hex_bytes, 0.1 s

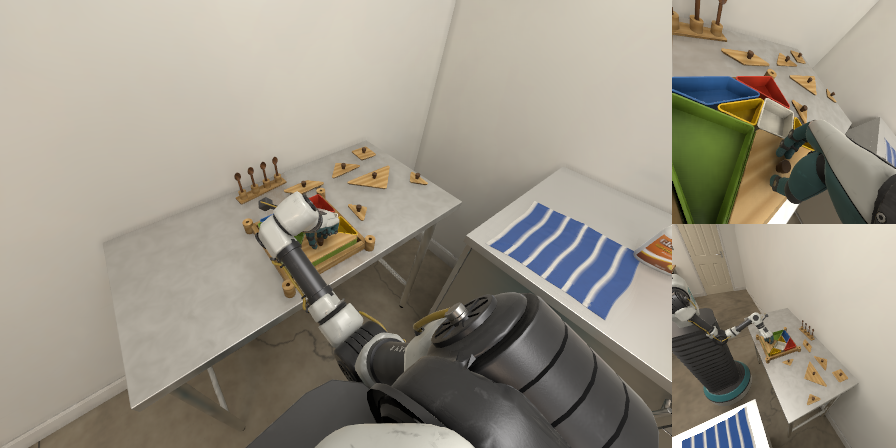R -49 595 507, 0 100 -3, 42 3 91, 28, tips 15 25 124, 23 65 125, 6 71 125, -10 41 59, -22 41 54. Base. Head -40 46. Camera 1530, 0 72 69, 100 0 0

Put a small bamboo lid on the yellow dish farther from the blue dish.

7F883876D7F48077F3A8B80080080080481080D80080E8008008008008097EE826800800800800800
